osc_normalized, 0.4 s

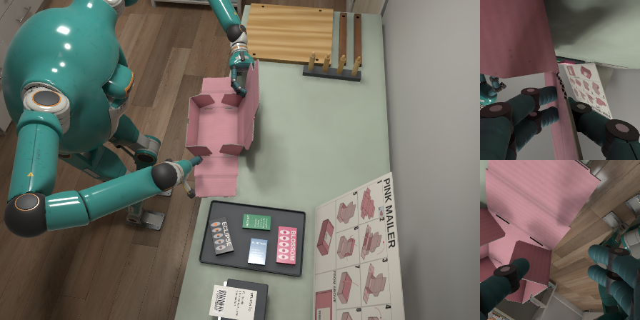R 411 -222 81, 2 56 -83, -71 -58 -40, 59, tips 0 -40 146, 12 36 147, -12 36 147. L 547 98 102, 29 -92 -25, 95 31 -8, 0, tips 0 6 145, 12 -9 146, -12 -7 145. Base. Camera 692 -752 1095, -11 50 -86, 99 16 -3

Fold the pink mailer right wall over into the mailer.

[-0.224, -0.147, -0.213, 0.571, 0.408, -0.602, 0.35, 0.000, 0.043, -0.007, 0.000, -0.033, -0.004, 0.000, -0.029, -0.006, 0.000, 0.000, 0.000, 0.000, 0.000, 0.000, 1.00, 0.000, 0.000, 0.000, 0.000, 0.000, 0.000, 0.000, 0.000, 0.000, 0.000, 0.000, 0.000]
